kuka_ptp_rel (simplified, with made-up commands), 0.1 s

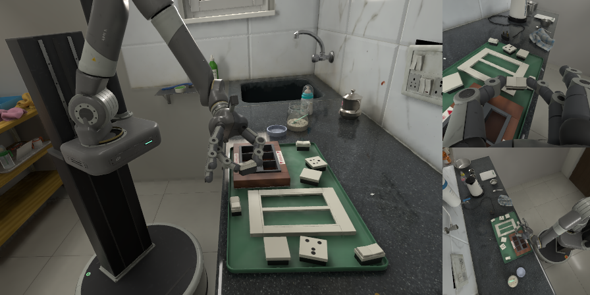R joints -37 21 0 133 107 -70 76, 566 83 100, 72 -54 -44, -57 -82 7, 40, tips 0 -33 176, 30 94 176, 0 30 178, -30 98 175. Torso joints 685. Base. Camera 864 -397 444, -54 70 -46, 82 57 -9

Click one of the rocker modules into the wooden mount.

PTP_REL {A1 -1.60, A2 1.53, A3 0.64, A4 -3.65, A5 7.59, A6 -2.96, A7 -1.08}
GRIP(25.2)
